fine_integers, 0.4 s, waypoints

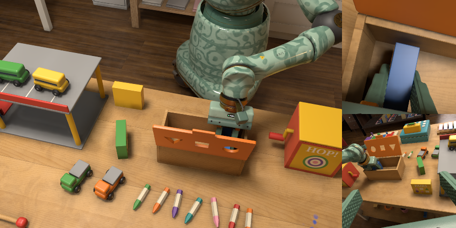R 498 50 370, 33 86 -39, 92 -39 -9, 110. L 489 561 52, 27 30 -92, 74 -67 0, 28. Camera 882 902 780, -35 -54 -77, -85 52 2
49800,4967,37048,-18491,-11477,-11437,11000,48855,56084,5236,-26684,-11899,-5601,2787

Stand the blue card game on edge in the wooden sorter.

49783,4960,37068,-18484,-11479,-11441,11000,48929,56099,5133,-26686,-11896,-5632,4087
